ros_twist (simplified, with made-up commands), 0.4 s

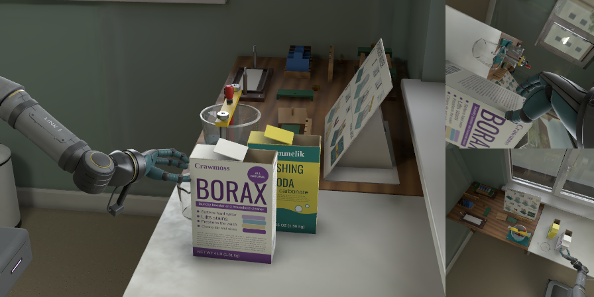R 455 339 191, 89 30 -36, -27 96 11, 44, tips 12 11 104, 18 67 106, 3 67 105. Base. Camera 748 -875 821, -16 89 -42, 99 17 -1

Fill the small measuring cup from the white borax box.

twist: {linear: {x: -0.029, y: 0.001, z: -0.063}, angular: {x: 0.00, y: 0.00, z: 0.00}}
gripper: {position: 0.081}
thumb: {thumb_x: 0.005, thumb_y: -0.045, thumb_z: -0.002}
index: {index_x: 0.000, index_y: 0.046, index_z: -0.004}
middle: {middle_x: 0.002, middle_y: 0.048, middle_z: 0.001}
cmd_vel: {linear: {x: 0.000, y: 0.000}, angular: {z: 0.000}}
